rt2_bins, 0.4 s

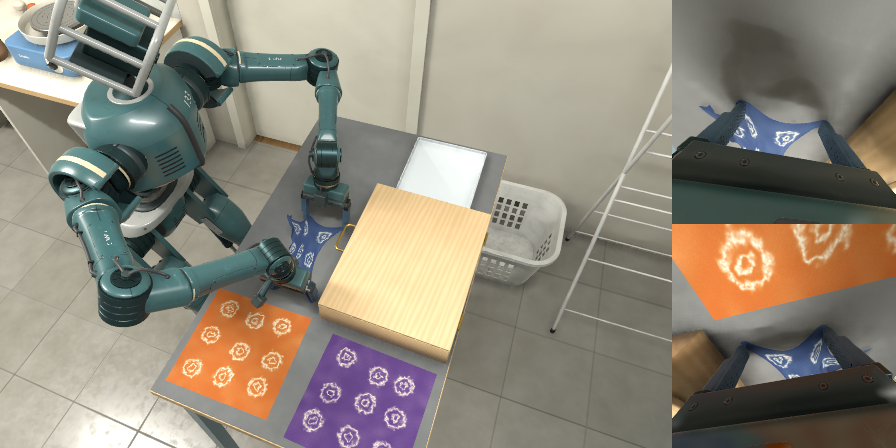R 441 -141 14, 0 20 -98, -100 -2 0, 104. L 430 85 15, 0 -21 -98, 100 2 0, 102. Base. Camera 827 -661 1091, -27 55 -79, 92 38 -5

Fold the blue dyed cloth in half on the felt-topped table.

0 122 127 128 128 128 128 6 122 129 128 128 128 128 10 128 128 128
